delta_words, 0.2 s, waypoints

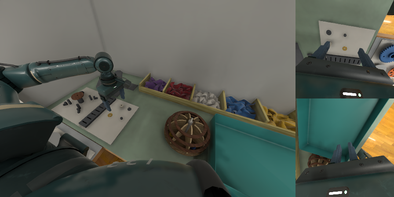R 449 293 55, 0 100 1, 18 1 -98, 21. L -162 359 356, 0 100 0, -51 0 -86, 89. Base. Head 26 43. Camera 1325, 0 68 73, 100 0 0

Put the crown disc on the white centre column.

R right 0 tipaway 0 L left 60 down 10 away 28 tipaway 0 B500500500 E500499
